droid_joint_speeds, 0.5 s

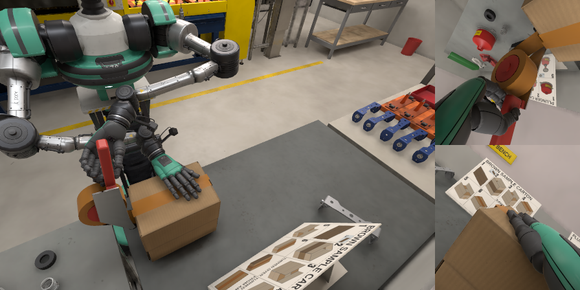R joints 61 20 -100 102 -10 -70 95, 464 82 130, 45 12 -89, 86 22 46, 29, tips 56 104 74, 27 144 97, 4 153 102, -18 145 97, -41 125 83. L joints 89 26 -100 117 12 -52 -41, 495 -103 353, 98 -16 7, 8 75 65, 12, tips 28 -44 121, 17 -76 125, 5 -66 125, -12 -62 121, -28 -66 109. Torso joints 411. Base. Camera 895 -70 796, -60 39 -70, 49 87 7

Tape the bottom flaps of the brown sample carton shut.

[0.00, 0.00, 0.00, 0.00, 0.00, 0.00, 0.00, 0.71, 0.000, -0.001, 0.001, 0.000, 0.000, 0.000, 0.000, 0.000, 0.000, 0.000, 0.000, 0.000, 0.000, 0.000, 0.000, -0.01, 0.01, 0.02, 0.01, 0.00, -0.01, 0.02, 1.00, 0.000, 0.000, 0.000, 0.000, 0.000, 0.000, 0.000, 0.000, 0.000, 0.000, 0.000, 0.000, 0.000, 0.000, 0.000, 0.000, 0.000, 0.000, 0.000]
